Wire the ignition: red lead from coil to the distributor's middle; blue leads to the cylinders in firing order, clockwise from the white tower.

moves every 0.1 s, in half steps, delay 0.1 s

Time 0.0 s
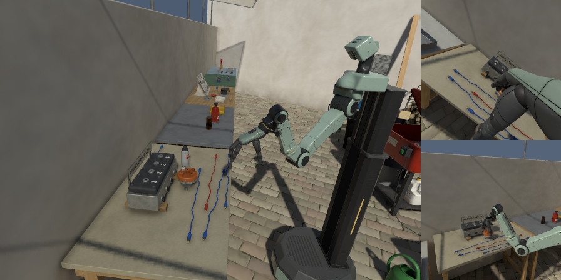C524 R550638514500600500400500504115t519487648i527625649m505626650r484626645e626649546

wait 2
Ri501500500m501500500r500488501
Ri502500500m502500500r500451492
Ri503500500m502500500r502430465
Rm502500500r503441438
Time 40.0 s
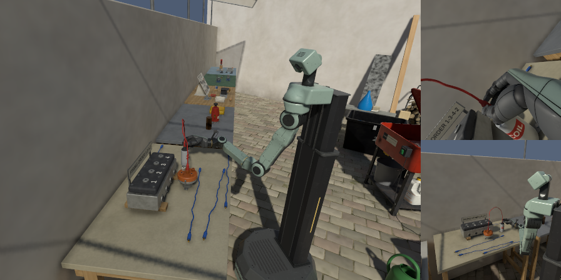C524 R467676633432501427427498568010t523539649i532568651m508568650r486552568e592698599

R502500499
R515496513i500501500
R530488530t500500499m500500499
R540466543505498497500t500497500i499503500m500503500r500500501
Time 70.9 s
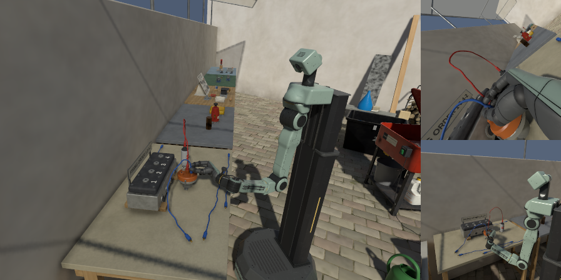C524 R483679560400500502502492600008t520536648i531562650m508565650r487549574e613705570

Ri498494498r500501497
R500502500t502523493i497489496m499489495r500501497
R499506498t504537485i495482492m498482490r500501498
R499514498t505544480i494479490m498479488r500501498
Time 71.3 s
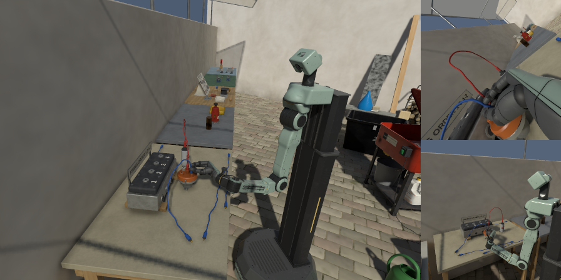C524 R483679560400499502502492600007t520537648i531561650m509565650r487550570e613705570

R499524498t505548476i494476488m496476486r500501498
R499524498t505549475i493475487m496475485r500501498
R499520498i491474487m497473484
R497518499t504548475i491472487m496472484
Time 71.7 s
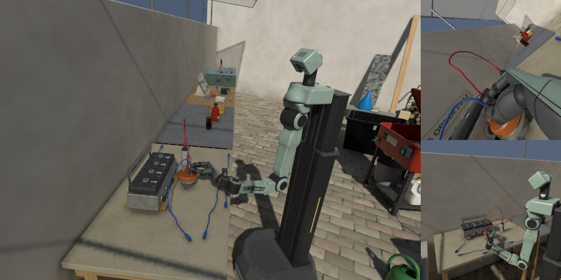C524 R484680559400498502502492600005t522540648i531562650m509566651r486551568e613705570

hold
Rt504549474m496471483
hold
Rt504550474m495470482
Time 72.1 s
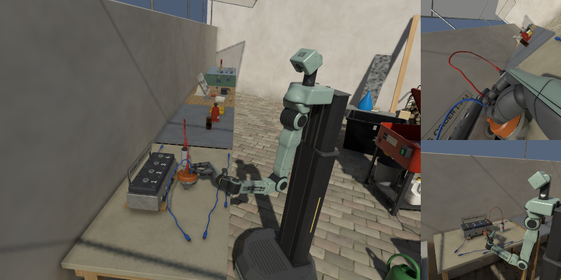C524 R484680559400498502502492600004t523540648i532560650m510566652r486551568e613705570

hold
hold
R497520499
R497524499
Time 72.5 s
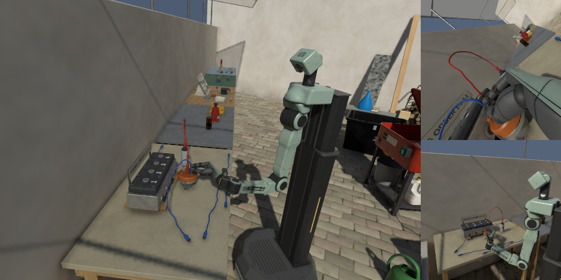C524 R484680559400498502502492600004t523540649i532560650m510566652r486551568e613705570

R495532498
R492536497
R491536495
R491536495
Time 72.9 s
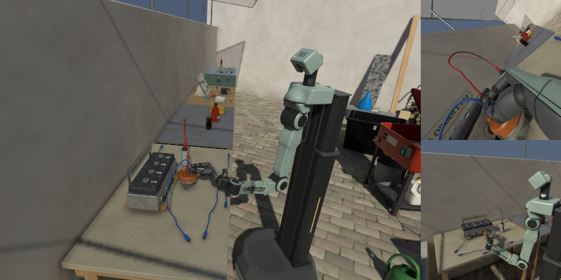C524 R484680559400496502503492600004t524541648i533561650m510566652r486551568e612705569

R493536494
R497534495
R500534496
R501534497
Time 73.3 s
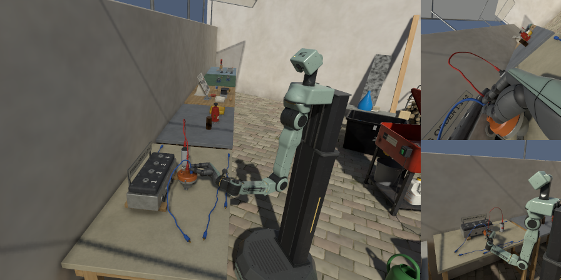C524 R484680559400496502503492600004t524542648i533561651m510567653r486551568e612705569

R500534500
R496532502t503549473m494467480
R494528501
R491528500
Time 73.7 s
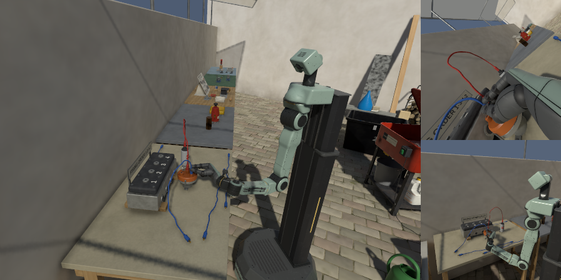C524 R485681559400497502502492600004t524542648i533561651m510567653r486551568e613705570

R491524500
R491522500
hold
hold
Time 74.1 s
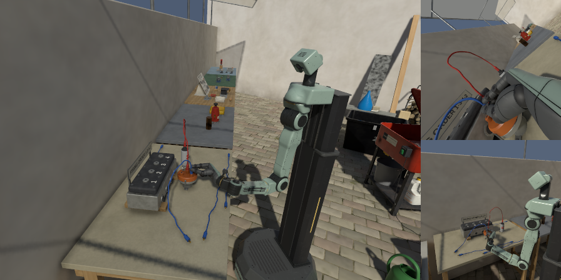C524 R484681559400497502502492600003t524541648i533561651m510567653r486551568e613705570

R493516499t502544478i490476488m495471482
R495508498t501538483i492479490m496474485r500501499
R495500498t500532488i493483493m496477488
R496496500t499525492i495486494m497480490
R496496500t500522493i496487495m498482491
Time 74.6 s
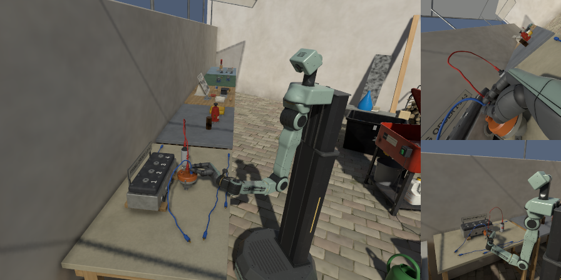C524 R485681559400499502502492600004t522540649i531561651m509567653r486552567e614705570

Rt500521493i497490496m500483491
Rt501521494m503485493
Rt500520494i498492497m499486493
Rt500519494r500499501
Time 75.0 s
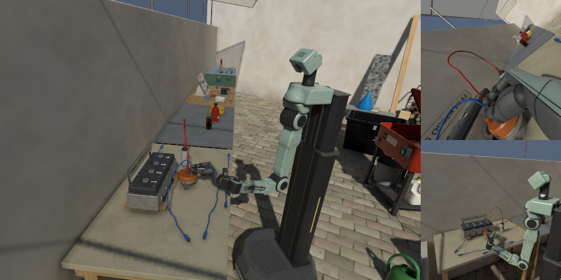C524 R485680560400500502502492600005t521538650i531558650m510565653r486552567e614705570

Rt500519495i497493498
Rm498487494
Rt500518495
Ri498492497
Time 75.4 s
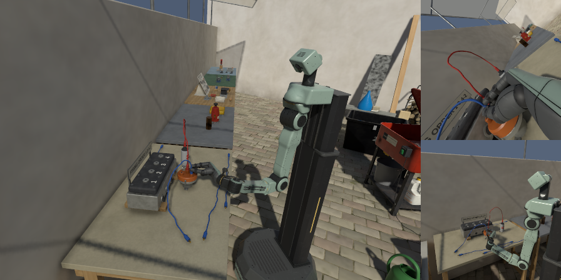C524 R485680560400500502502492600005t521538650i531560650m509565653r486551567e614705570

hold
hold
hold
hold
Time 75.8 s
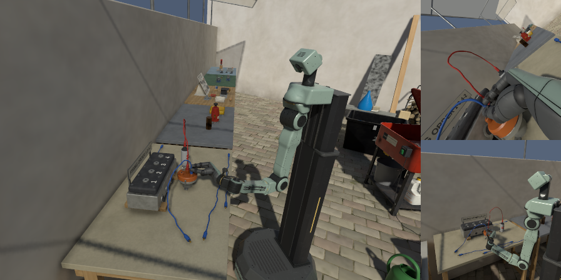C524 R485680560400500502502492600005t521538650i532560650m508565653r486551568e614705570

hold
hold
hold
R499500498500500500500
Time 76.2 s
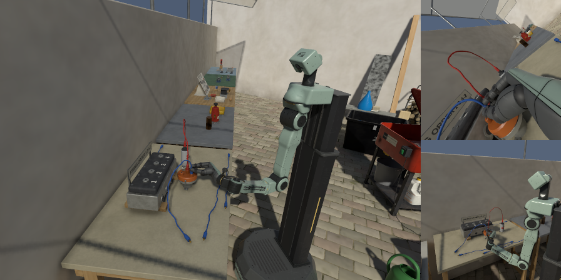C524 R485680560400500502502492600005t521538650i532560650m508565653r486551568e614705570

hold
R497500499
hold
R500500500
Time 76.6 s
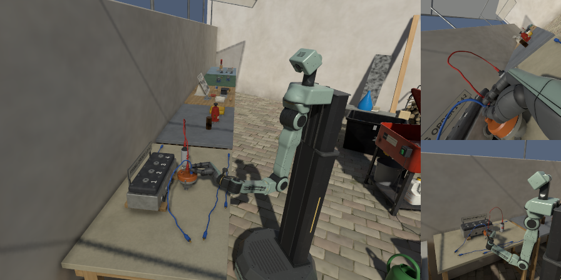C524 R485680560400500502502492600005t521538650i532560650m508565653r486551568e614705570

hold
hold
hold
Ri497493497
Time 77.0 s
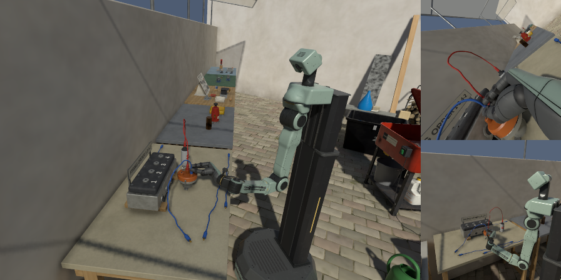C524 R485680560400500502502492600005t521538650i532560650m508565653r486551568e614705570

R496500497t500514496i498496499m500491495r500500501
R492500497t499506497i501506500m501502496r500498506
R492500497t499497499i500510499m500514499r500497509
Rt499495499i500512499m500514499r500500508
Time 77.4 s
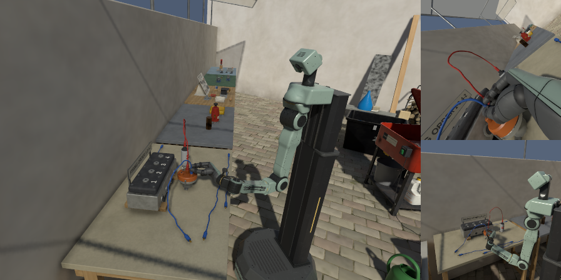C524 R484680559400500502502492600010t521538649i532565650m509570651r487549573e613705570

Rt499494500i499517499m499510498r500499507
Ri499511500m500503498
Rt500499500i500505501m500500499r500499502
Rm500499500
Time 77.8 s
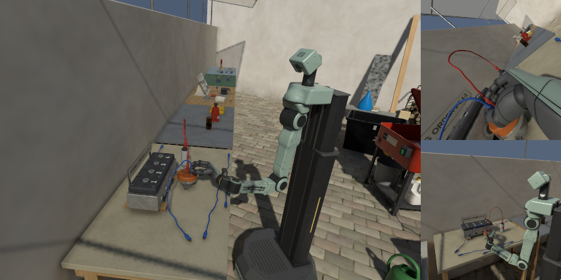C524 R484680559400500502502492600028t520533649i530580649m508580650r487548580e613705570

hold
hold
R517498499
R541492498
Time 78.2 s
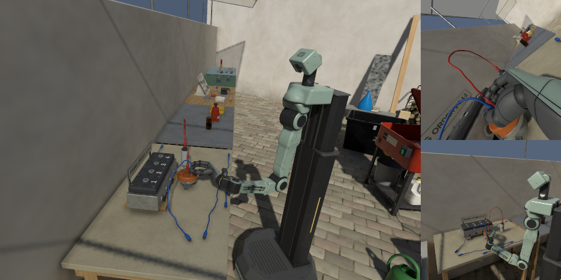C524 R484680559400500502502492600027t520533649i531579650m508579650r487548580e613705570

R558472497504496498500
R564450494508490494500
R554446479515484491500
R540456457522478490500
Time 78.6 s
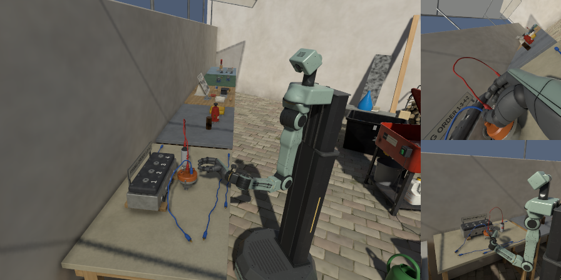C524 R497673558400503497497488599027t520533648i531579650m508579650r487548580e621705575

R525470444525476488500
R513482439524474486500
R507490439524474486500
R501494442525474488500
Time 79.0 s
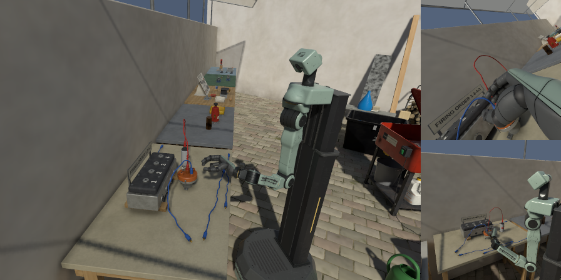C524 R502668543404517479474469592027t520533649i531579650m508579650r487548580e626705579

R496498444523474487500
R492500446523474487500
R489504448524474486500
R486506451524476486500
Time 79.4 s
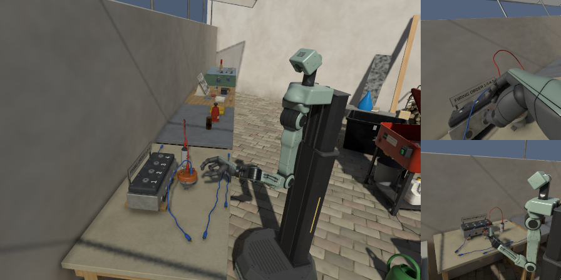C524 R501668532410530467457458580027t520533649i531579650m508579650r487548580e626705579

R485506454524476486500
R483508455524474486500
R481508454524474486500
R479510455524474484500
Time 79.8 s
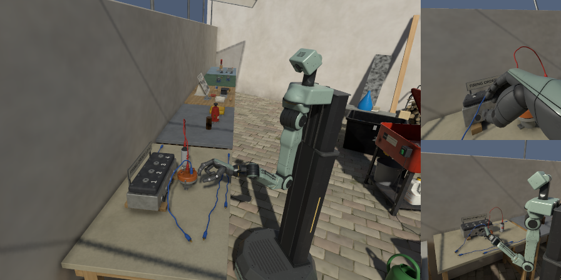C524 R498670521421546459439450561027t520533649i531579650m508579650r487548580e622705575

R479510455524476484500
R480512457524476486500
R478512457524474486500
R477510456524474484500
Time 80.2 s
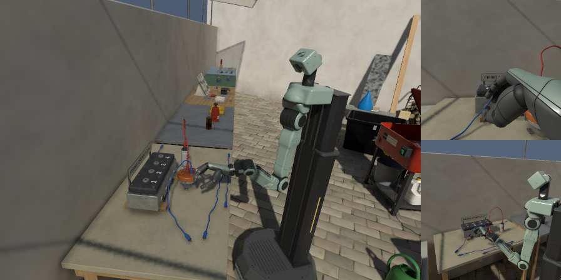C524 R494674511435562455424448539027t520533649i531579650m508579650r487548580e614705570

R477510456524476484500
R479512455524476486500
R478512453524474486500
R478510453524474484500
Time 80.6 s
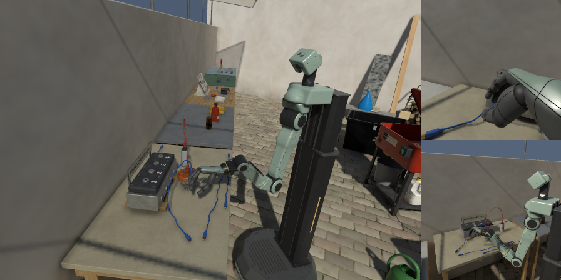C524 R490677501451576457413452514027t520533649i531579650m508579650r487548580e602703563

R478510453524476484500
R477512451523476487500
R476514449523476487500
R476514449524476486500
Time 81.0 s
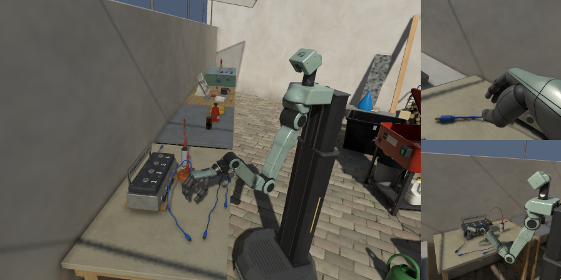C524 R486680490467588465409461489027t520533649i531579650m508579650r487548580e589699554

R477514447524476484500
R477516447524476484500
R475518443524474486500
R476520440523474487500
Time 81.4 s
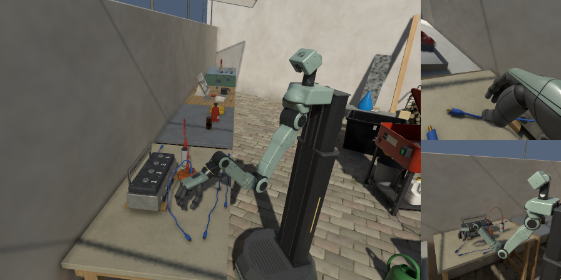C524 R481684479483596478409476466027t520533649i531579650m508579650r487548580e575691545

R477524438523476487500
R480530439523478487500
R482536447519480489500
R487542458515484491500
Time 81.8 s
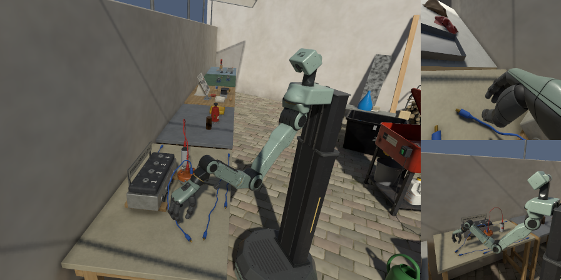C524 R477690466496600493416493447027t520533649i531579650m508579650r487548580e564679535

R491540476511490495500
R496534491504494498500
R499522498
hold
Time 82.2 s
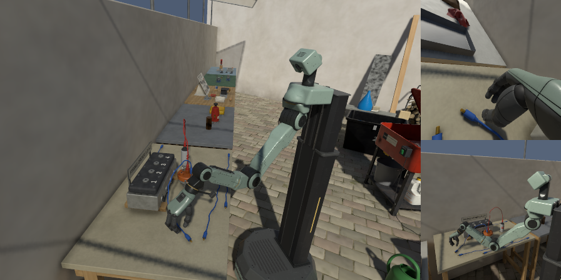C524 R476698462501600500420501440027t520533649i531579650m508579650r487548580e561674530

hold
hold
hold
R511512499
R524526500
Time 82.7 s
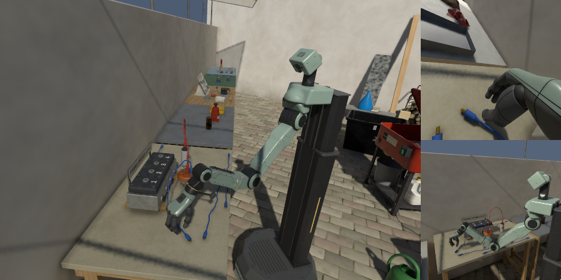C524 R476699462500600500420500440027t520533649i531579650m508579650r487548580e561675531

R530536499501502502500
R530538499
R520536500
R512532501
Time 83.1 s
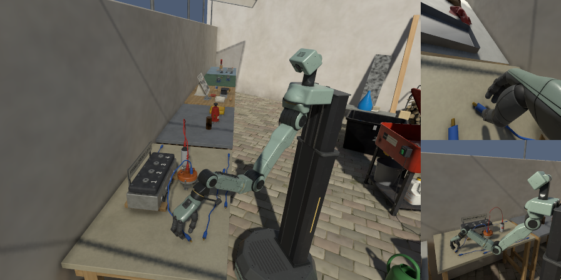C524 R482707461499600500419499441027t520533649i531579650m508579650r487548580e567680532

R504524500
R502516499
R500508500
hold
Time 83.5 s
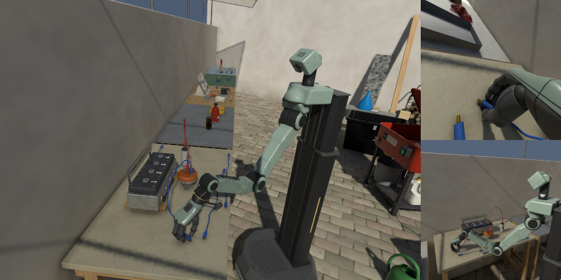C524 R483711461499600500419499441027t520533648i531579650m508579650r487548580e569682533

hold
Rt500501500i500497499m500499500
Rt500504500i500494499m500496500
Ri500495500m500496500
Rt500504500i500496500m500496500
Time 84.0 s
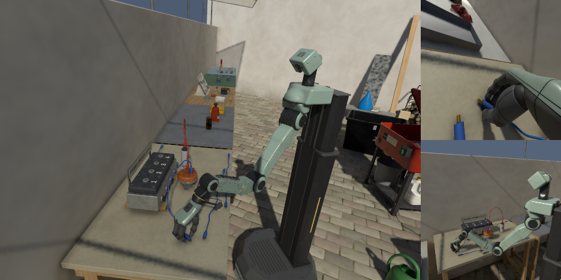C524 R483711461499600500419499441023t520534649i531575649m508576650r487548580e569682533

Rt500505500i500496500m500496500
Rt500505500i500495500m500496500
Rt500506500m500495500
Rt500507499i500495500m500495500
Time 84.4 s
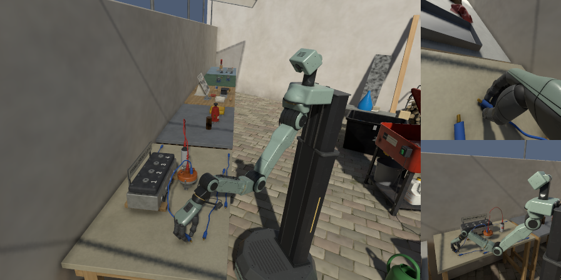C524 R483711461499600500419500441015t520536649i531570650m508571650r487548580e569682533

Rt500502499i499500500m500495500
Rt500505499i499499500m500499500
Rt501511497i499497498m500498498r500500498
Rt501516496i499494498m500496497r500500496
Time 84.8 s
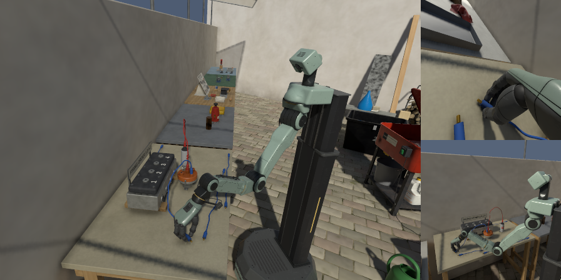C524 R483711461499600500419499441013t520537649i531569650m508569650r487548580e569682533

Rt501516496i499494498
Rm499495498r500500496
Rt501514496r500500497
Rr500500497
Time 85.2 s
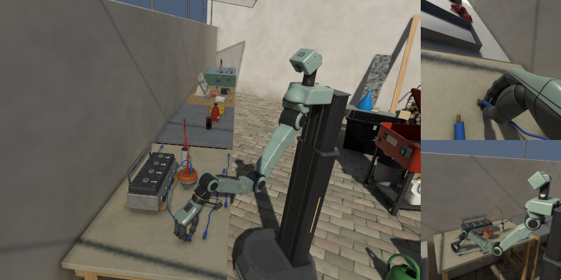C524 R483711461499600500419499441011t519539649i531569650m508569650r487549575e569682533

Rm500494497r500501497
R500502500t501516495i499492497m500493497r500501497
R499478503502500499500t502519494i498491497m500491496r500501497
R499450507504502500500t502520494r500501497
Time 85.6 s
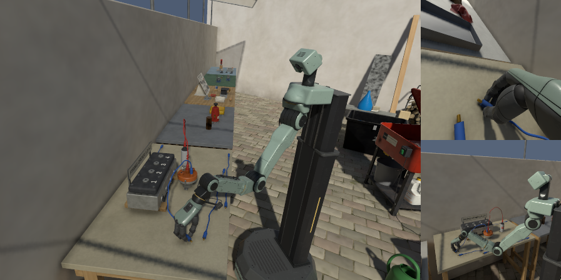C524 R483710462500600500419500441011t519539649i531568650m508569650r487549571e569682533

R495428527511504504500i498491497
R493426550519506507500r500501498
R485434571525510506500
R478448585528510507500
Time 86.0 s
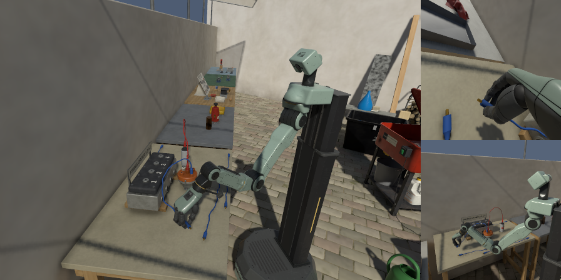C524 R482696470496599510417502444010t519540649i530569650m509569650r487551568e566679531

R472454591531510510500
R469456590535512508500
R468456586536514510500
R465458585536514512500
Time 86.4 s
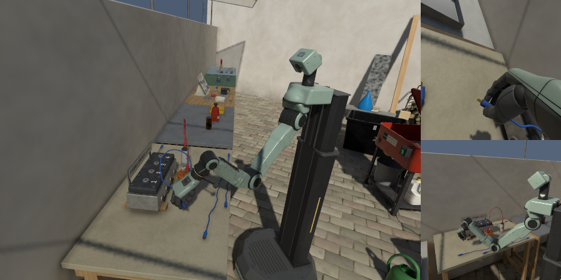C524 R475685490492594533412509453010t519540649i530569650m509569650r487551567e562676531

R466462582537512509500
R467462580537512509500
R467462580536514512500
R467464580536514512500
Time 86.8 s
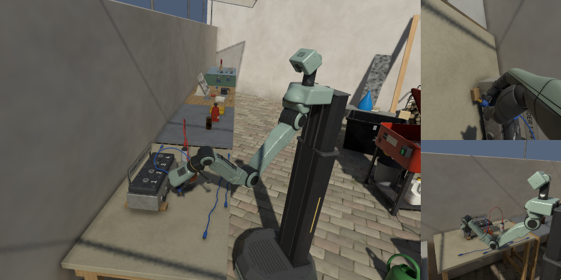C524 R468677508489582557407512464010t519540649i530569650m509569650r487551567e559673531

R466466578537512509500
R464468579537512509500
R462470580536512512500
R463472581536512512500
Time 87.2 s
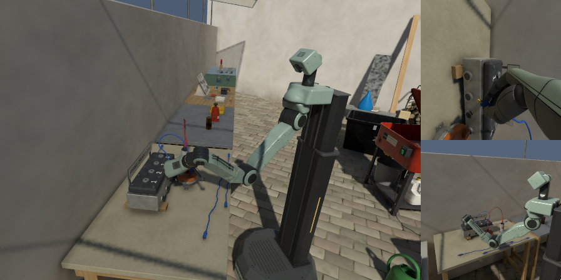C524 R460669526490563577404513477010t519540649i530569650m509569650r487551567e555670531

R461474582536512512500
R459478586536512512500
R456482589536512512500
R453484593536512510500
